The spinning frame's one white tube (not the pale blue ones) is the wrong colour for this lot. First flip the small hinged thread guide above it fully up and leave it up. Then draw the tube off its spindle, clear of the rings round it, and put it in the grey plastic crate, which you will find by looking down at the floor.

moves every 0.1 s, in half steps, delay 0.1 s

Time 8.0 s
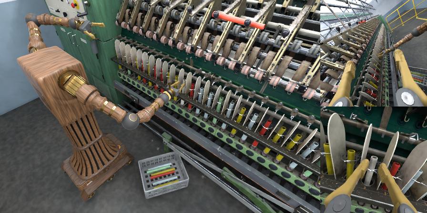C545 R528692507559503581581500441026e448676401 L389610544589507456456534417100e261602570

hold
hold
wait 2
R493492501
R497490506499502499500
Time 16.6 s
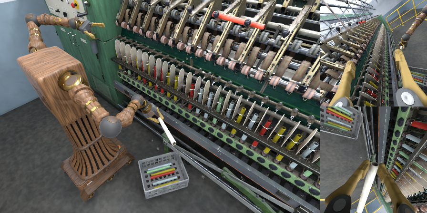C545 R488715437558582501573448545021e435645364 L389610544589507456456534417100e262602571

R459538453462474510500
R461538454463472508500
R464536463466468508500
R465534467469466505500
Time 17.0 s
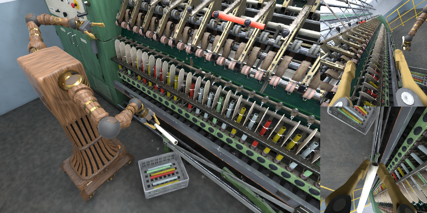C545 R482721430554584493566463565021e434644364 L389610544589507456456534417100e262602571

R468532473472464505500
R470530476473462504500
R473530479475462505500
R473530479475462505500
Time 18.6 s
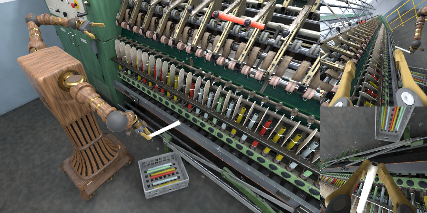C545 R472741424554584491490517598021e443643372 L389610544589507456456534417100e262602570

hold
hold
hold
hold
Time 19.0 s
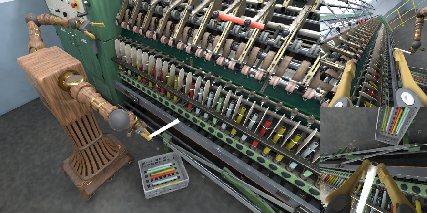C545 R471743424553584491484520597021e444643373 L389610544589507456456534417100e262602570

R500500497
hold
R500502497 L497500497
R497506497e520510526 L497506497e524508510
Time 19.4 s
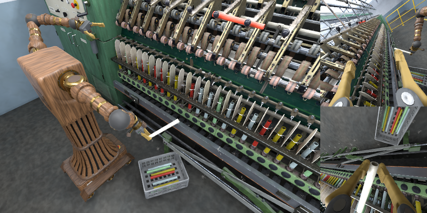C545 R472743424553584491484520597021e444643373 L389610544589507456456534417100e262602571

R497516497e518518524 L496514499e524516510
R497524497e518530524 L496524499e524528510
R497534497e518538524 L496534499e524536510
R499544499e520546526 L497544497e524544510
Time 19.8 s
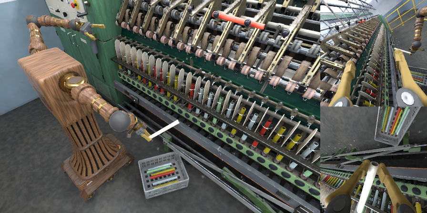C545 R471746424553584491484520597021e444647374 L389614544589507456456534417100e262606571

R499552499e521552527 L497552497e524552510
R500560497e522558531 L497560497e525558512
R500566497e525560534 L497564497e524562513
R499564496e524560533 L496562499e524562513
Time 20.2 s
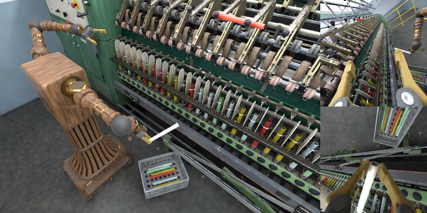C545 R472756424553584491484520597021e445655375 L389624544589507456456534417100e262615571

R497560497e520558528 L496558499e523558511
R497554497e518556524 L496554499e524554510
R497554497e518556524 L497554497e524554510
R499554499e518556524 L497554497e524554510
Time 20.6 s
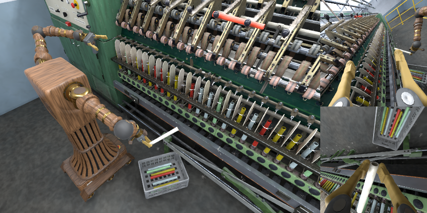C545 R471766424553584491484520597021e445664375 L389633544589507456456534417100e262625571

R500552497e517556523 L497552497e523552509
R500550497e514556520 L497550497e523552509
R500552497e515556521 L496552499e523554509
R497552497e515556521 L497552500e523554509
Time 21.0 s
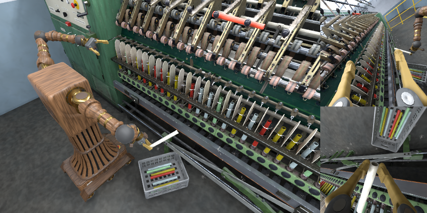C545 R472774424553584491484520597021e445673375 L389642544589507456456534417100e262633571

R497556497e517558523 L497554500e523556509
R499554499e515558521 L497554497e523556509
R499556499e517558523 L497556497e523556509
R499554499e515558521 L497554497e523556509
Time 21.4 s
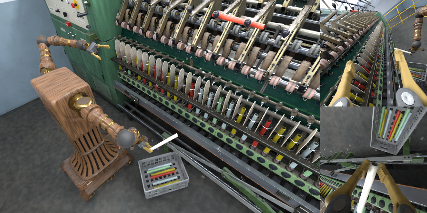C545 R472784424553584491484520597021e445682375 L389651544589507456456534417100e262643571

R497558497e517558523 L497556497e521558510
R499556499e515558521 L497554497e521556510
R500554497e515556521 L496554499e520554509
R499550499e514554520 L496550499e520552509
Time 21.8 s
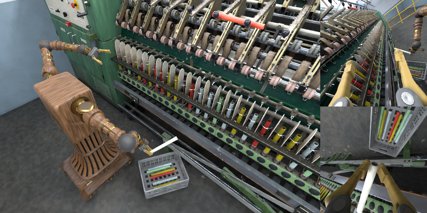C545 R472793424553584491484520597021e446692376 L389660544589507456456534417100e262652571

R497550497e514554520 L496550499e520550509
R497546497e513550518 L499544499e521548507
R499550499e513554518 L499548499e521550507
R500552497e513556518 L499552499e521554507
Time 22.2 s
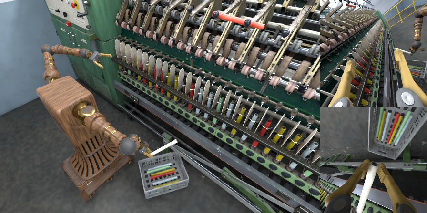C545 R471801425553584491484520597021e445700376 L389668544589507456456534417100e262660571

R500556497e514560520 L497558497e520558509
R500556497e514560520 L496556499e520558509
R499554499e514558520 L497554497e520556509
R497554497e514556520 L496554499e520556509
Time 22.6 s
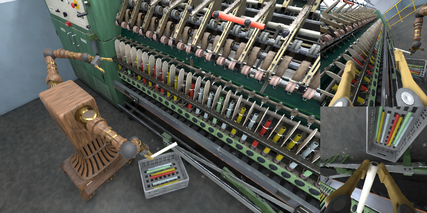C545 R472810424553584491484521597021e445709376 L389678544589507456456534417100e262669571

R499552499e513556518 L499552499e520554509
R499552499e514556520 L499552499e520554509
R499552499e514556520 L499552499e518554507
R499554499e513558518 L497554497e518556507
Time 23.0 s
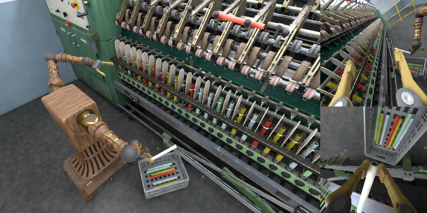C545 R471819424553584491484520597021e446718376 L389687544589507456456534417100e262678571

R499554499e511558517 L496554499e518556507
R499550499e511556514 L496548499e517552506
R499542499e506554509 L496542499e518548504
R499532499e504546507 L499532499e518538504
